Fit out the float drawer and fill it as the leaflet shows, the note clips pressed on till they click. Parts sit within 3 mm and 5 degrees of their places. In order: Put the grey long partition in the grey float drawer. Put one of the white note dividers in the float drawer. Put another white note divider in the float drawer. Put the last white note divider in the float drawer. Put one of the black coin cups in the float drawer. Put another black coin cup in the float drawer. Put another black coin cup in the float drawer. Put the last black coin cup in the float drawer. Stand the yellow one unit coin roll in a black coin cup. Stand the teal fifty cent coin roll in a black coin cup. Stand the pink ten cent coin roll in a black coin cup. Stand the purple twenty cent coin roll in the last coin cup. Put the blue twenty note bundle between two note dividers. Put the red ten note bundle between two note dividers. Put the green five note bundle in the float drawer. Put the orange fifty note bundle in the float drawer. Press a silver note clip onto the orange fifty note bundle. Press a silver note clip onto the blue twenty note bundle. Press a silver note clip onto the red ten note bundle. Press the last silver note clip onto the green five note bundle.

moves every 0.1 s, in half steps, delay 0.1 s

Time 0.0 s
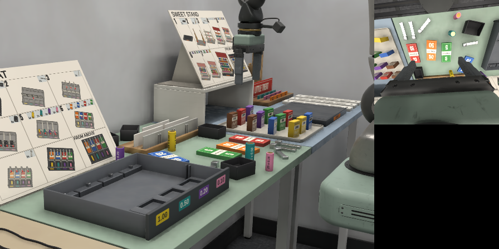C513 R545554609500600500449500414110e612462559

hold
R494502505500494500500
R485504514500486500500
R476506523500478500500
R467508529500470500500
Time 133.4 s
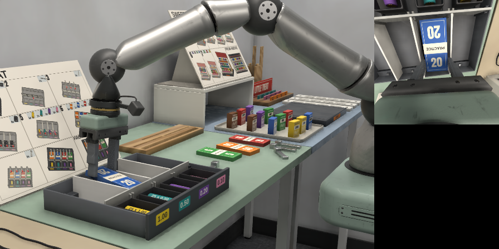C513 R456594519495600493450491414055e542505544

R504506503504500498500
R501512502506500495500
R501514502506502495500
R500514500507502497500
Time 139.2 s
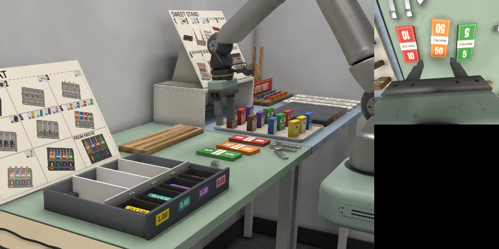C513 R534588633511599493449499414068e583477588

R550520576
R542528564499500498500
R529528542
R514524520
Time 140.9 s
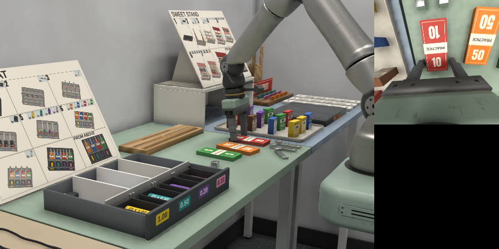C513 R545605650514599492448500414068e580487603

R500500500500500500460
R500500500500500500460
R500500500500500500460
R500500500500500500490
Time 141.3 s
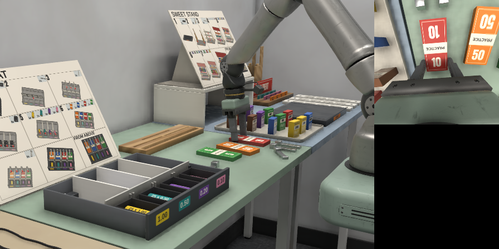C513 R545605650514599492448500414055e580487603

R500500500500500500490
R500500500500500500490
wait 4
R500492500
R498480496
R491454486503500501500
R481430474
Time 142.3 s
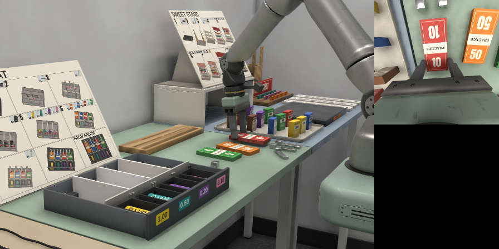C513 R545602649513599492448500414055e581486602

R466430452503500501500
R453446436503500501500
R445462422503498501500
R443474419501500502500
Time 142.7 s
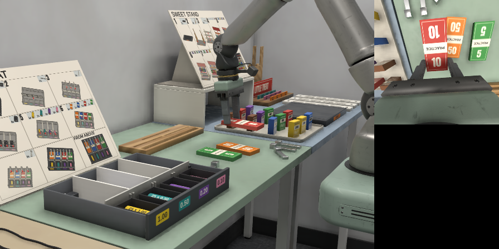C513 R536588638512599495448502414055e583479591

R442484417501500502500
R440490418504500503500
R439494416504500503500
R439496416
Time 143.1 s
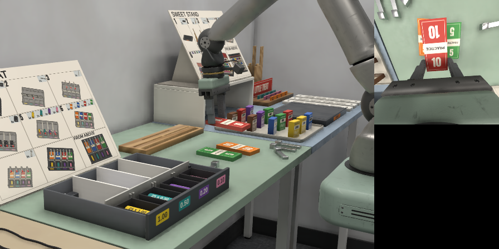C513 R523585619510599497448503414055e581476582

R439498416503498501500
R439498416504498503500
R439496416
R441496415503500501500
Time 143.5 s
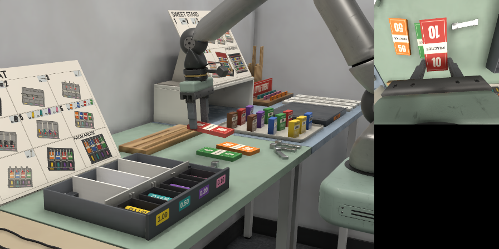C513 R510584600509600500449504414055e576476575

R441498415504500503500
R439496416e472514478
R440496418501500502500
R440496418504498503500
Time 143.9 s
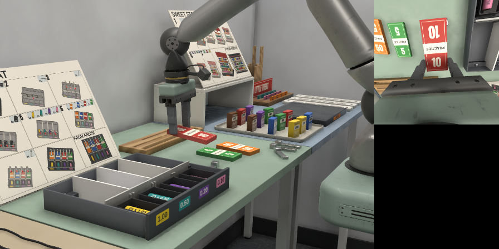C513 R496584581508600501449505414055e570479569

R439496414504498503500
R439498416503500501500
R440500418504500503500
R441500415
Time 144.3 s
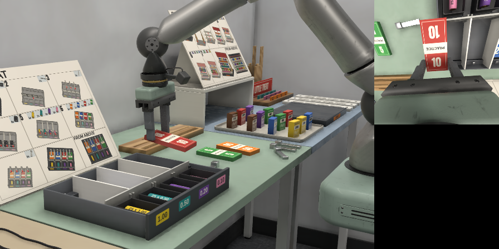C513 R483583562507600504449507414055e561484561

R439504416502500504500
R441510420504500503500
R450520429
R460530444501498502500
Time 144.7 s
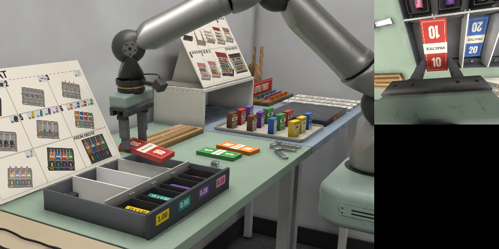C513 R470585543505600507449508414055e552492552

R476534469
R493532490
R500520500
hold
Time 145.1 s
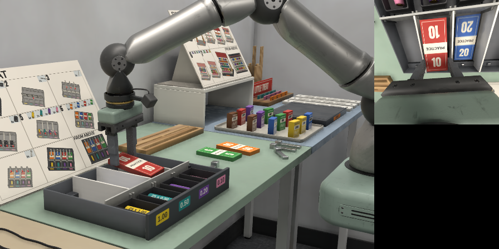C513 R466592538504600507450508414055e546499548

hold
hold
R502502499
R504504498
R505508497
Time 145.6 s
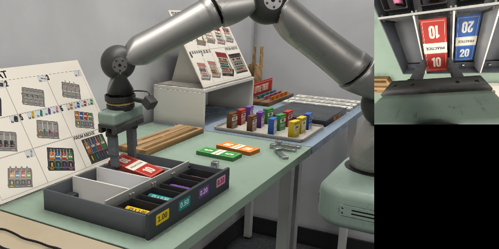C513 R466592537504600507450508414055e546499548

R505508497
R503506496
R499504494
R498506496498500501500
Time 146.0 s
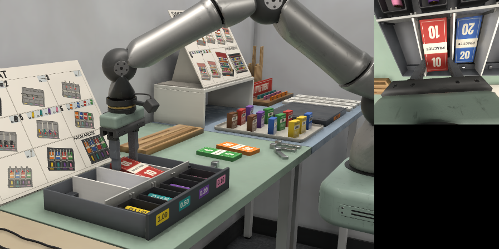C513 R466594537504600507450508414055e546499548

R499508498496500502500
R500512500493500503500
R500512500493500503500
R501510502494500505500
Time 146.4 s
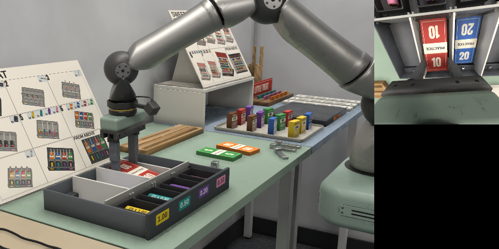C513 R466596537502600503450504414055e546499549

R501510502494500505500
R501510502
R500510500
R502510499
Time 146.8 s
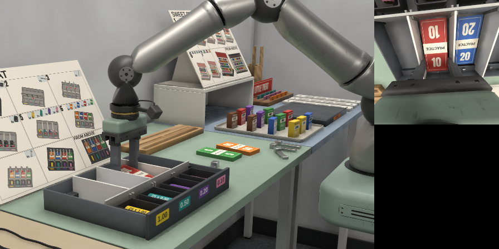C513 R466598537500600500450500414055e546498551

R500510500
R500510500
hold
hold
